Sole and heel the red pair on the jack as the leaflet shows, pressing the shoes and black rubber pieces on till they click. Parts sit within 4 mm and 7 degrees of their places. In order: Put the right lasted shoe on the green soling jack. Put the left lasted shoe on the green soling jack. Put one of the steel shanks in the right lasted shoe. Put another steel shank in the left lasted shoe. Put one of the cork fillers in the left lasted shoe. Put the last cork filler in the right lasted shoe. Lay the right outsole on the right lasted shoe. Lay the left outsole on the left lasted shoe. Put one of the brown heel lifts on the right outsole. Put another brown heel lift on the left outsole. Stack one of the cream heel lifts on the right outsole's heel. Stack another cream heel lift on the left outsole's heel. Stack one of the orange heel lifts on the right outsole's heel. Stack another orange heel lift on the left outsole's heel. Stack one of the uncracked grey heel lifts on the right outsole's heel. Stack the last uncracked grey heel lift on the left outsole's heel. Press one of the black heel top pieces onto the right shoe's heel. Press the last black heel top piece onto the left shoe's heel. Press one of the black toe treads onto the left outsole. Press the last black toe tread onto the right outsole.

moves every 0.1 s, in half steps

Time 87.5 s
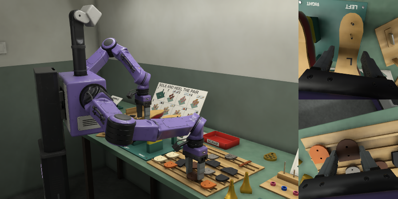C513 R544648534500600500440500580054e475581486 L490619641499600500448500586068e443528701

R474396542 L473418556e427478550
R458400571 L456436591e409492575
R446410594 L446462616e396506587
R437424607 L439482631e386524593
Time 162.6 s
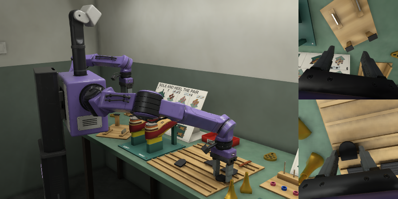C513 R571651531500600500440500580047e499565502 L463606697500600500448500586068e388550734

R500500500500500500460
R500500500500500500490
R500500500500500500490
R500494500500500500490
R500470500
R496440504e485498485
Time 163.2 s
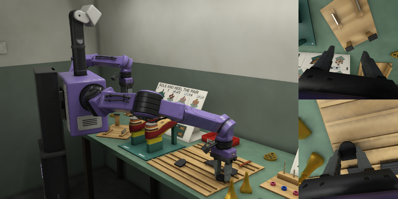C513 R571650531500600500440500580040e499565502 L464606697500600500448500586068e388550734

R482412521
R462396541
R438402567
R420416586
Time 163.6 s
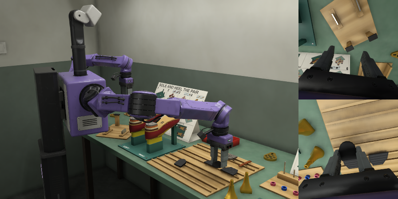C513 R567636536501600500440500580040e494564498 L464606697500600500448500586068e388550734

R407434598
R403442606500498502500
R400448608
R398448610500498502500
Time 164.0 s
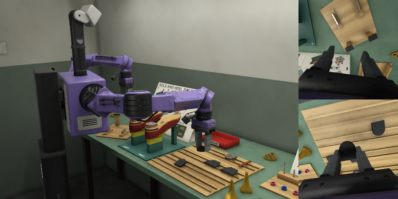C513 R553626552501600500440500580040e491562495 L463606697500600500448500586068e388550734

R396450610e509474513
R396450610e514462521
R396450608500498502500e518450530
R398450610e523438540
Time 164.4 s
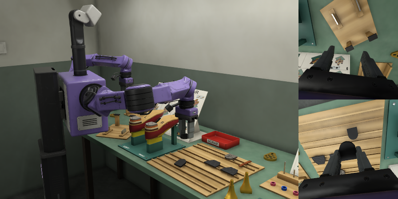C513 R537618569501600500439501579040e492557498 L463606697500600500448500586068e388550734

R396452610e524430550
R396456612e525426560
R394464613e526422572
R394472613502498502500e527424585
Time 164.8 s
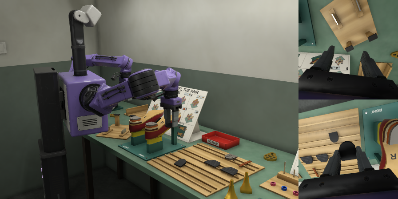C513 R522610586501600499439501579040e496546507 L463606697500600500448500586068e388550734

R392480615e526424595
R394492611e523430602
R412514593e524450594
R434534571e523472578
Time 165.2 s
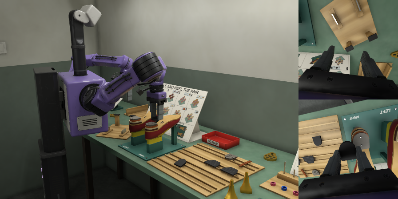C513 R506608603501600499438501578040e500534522 L463606697500600500448500586068e388550734

R460534541e518490550
R480524520e510498527
Re505502510
hold
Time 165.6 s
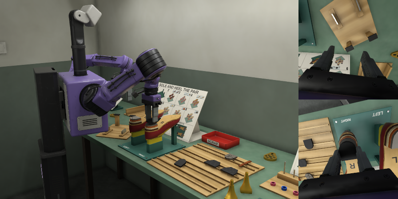C513 R501613608500600500438500578040e502533528 L464606697500600500448500586068e388550734

hold
hold
R500506500
R500510500500498500500
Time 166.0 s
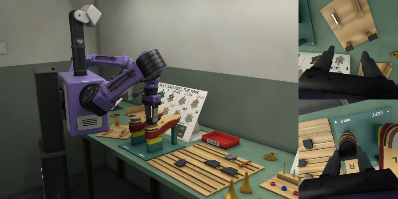C513 R501613608500600500438500578041e502533528 L463606697500600500448500586068e388550734

R500520500
R500528500
R500534500
R500536500
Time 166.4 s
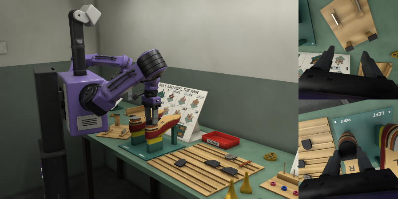C513 R501615608500600500437500578042e503534529 L463606697500600500448500586068e388550734

R500538500
R500534500
R500526500
R500516500
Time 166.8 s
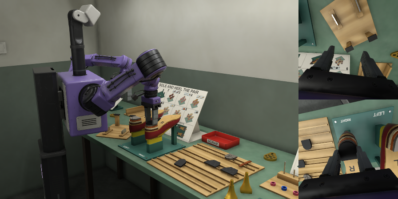C513 R501615608501600500437500578042e503533529 L463606697500600500448500586068e388550734

R500506500
R500496500e500502498
Re500502500
R500494500
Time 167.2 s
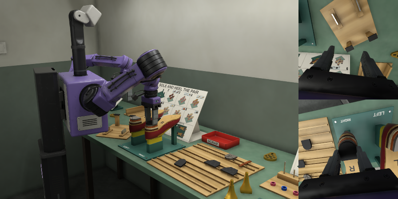C513 R501615608501600500437500578042e503534528 L464606697500600500448500586068e388550734

hold
hold
hold
R500494500498500502510
hold
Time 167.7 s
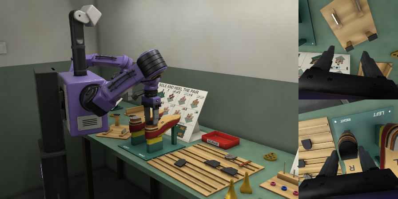C513 R501615608500600500437500578052e503533528 L464606697500600500448500586068e388550734

R500498500
hold
R500486498
R502460496
